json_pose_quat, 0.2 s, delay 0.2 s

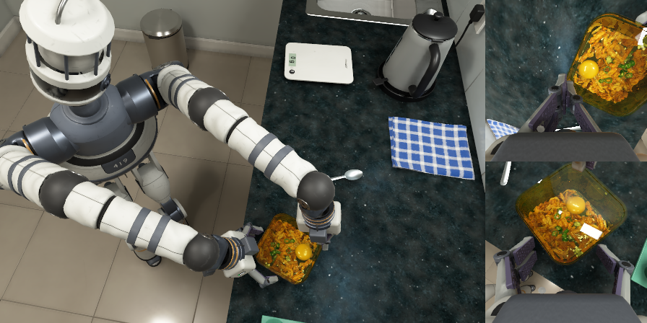R 529 162 935, 15 56 -81, 97 -26 0, 103. L 584 286 978, 18 17 -97, -68 -69 -25, 0. Camera 693 -20 1766, -42 30 -86, 58 81 0
{"right": {"position": [0.529, 0.162, 0.935], "rotation": [0.187, -0.756, -0.578, -0.244], "gripper": 0.103}, "left": {"position": [0.584, 0.286, 0.978], "rotation": [0.114, -0.917, 0.379, -0.052], "gripper": 0.000}}

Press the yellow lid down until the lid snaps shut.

{"right": {"position": [0.529, 0.163, 0.935]}, "left": {"position": [0.586, 0.291, 0.974], "rotation": [0.113, -0.917, 0.380, -0.049]}}
